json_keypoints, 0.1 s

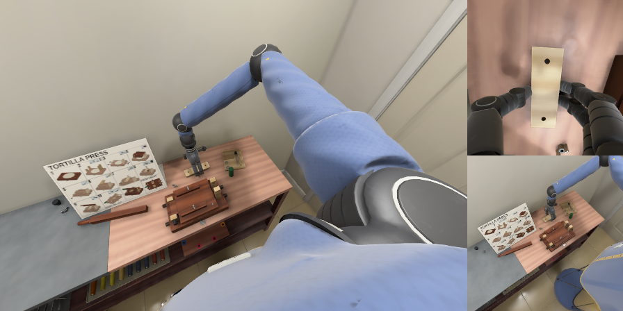R 752 -133 901, -1 0 -100, -100 4 1, 45, tips 0 -34 175, 15 33 177, -15 33 177. Base. Head -30 49. Camera 126 -44 1703, 57 -33 -76, -50 -87 0
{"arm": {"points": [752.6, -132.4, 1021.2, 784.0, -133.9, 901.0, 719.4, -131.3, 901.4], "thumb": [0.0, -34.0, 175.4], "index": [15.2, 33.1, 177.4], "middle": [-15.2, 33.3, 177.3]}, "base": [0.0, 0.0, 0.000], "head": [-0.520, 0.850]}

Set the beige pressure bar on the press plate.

{"arm": {"points": [751.7, -132.0, 1035.4, 775.4, -132.8, 915.2, 725.7, -131.4, 915.6], "thumb": [0.0, -4.7, 165.5], "index": [15.2, 9.1, 170.3], "middle": [-15.2, 10.4, 171.2]}, "base": [0.2, 0.0, 0.000]}
